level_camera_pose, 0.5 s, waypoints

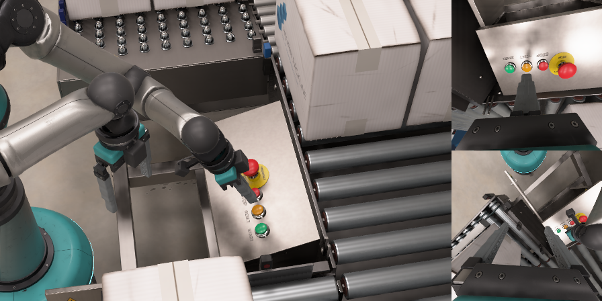R -176 1008 733, 0 100 0, 58 0 81, 80. L 38 1239 876, 42 91 3, -11 2 99, 0. Camera 1944, -1 78 63, 100 1 0
R456752433500600500558500581080 L510810469542591503489502599000

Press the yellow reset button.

L512820469542591503489502599000
